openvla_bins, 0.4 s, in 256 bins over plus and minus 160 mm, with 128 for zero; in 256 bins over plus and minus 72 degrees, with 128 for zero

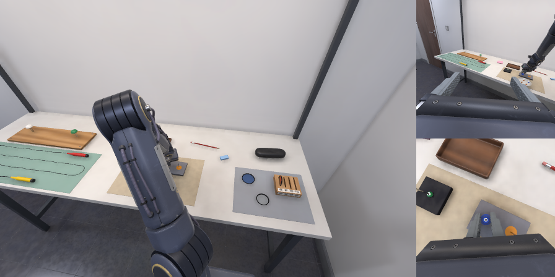R -207 118 880, -17 36 92, 94 -23 26, 20. L -412 338 228, -33 -52 79, 94 -21 25, 110. Camera 1509, 0 -75 -66

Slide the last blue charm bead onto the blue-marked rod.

128 123 124 128 128 128 64 128 128 128 128 128 128 255
